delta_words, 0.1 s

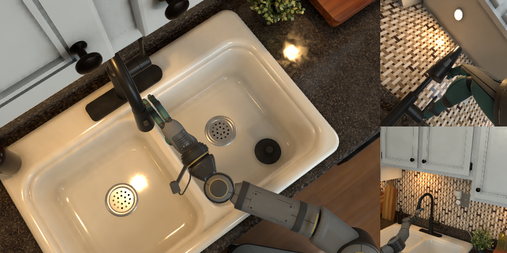R -77 861 262, -51 53 68, -32 -85 42, 81, tips 13 -10 103, 19 90 104, 3 90 105. Camera 2038, 0 96 26, 100 0 0

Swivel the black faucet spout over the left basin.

R left 42 near 17 tipaway 0t500500500i500500500m500500500
